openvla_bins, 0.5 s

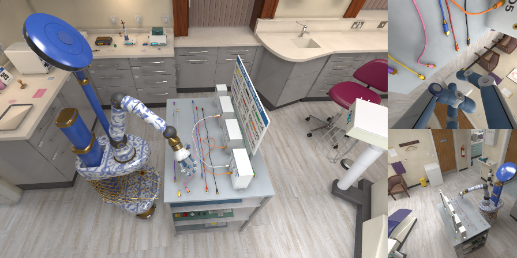R -19 240 1049, 44 88 18, 47 -5 -88, 26, tips 0 29 103, 15 8 147, -15 8 146. Base. Camera 1968, 2 -66 -75

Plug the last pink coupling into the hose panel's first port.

112 197 147 128 141 144 46 128 128 128 128 128 128 128 128 128 128 128 128
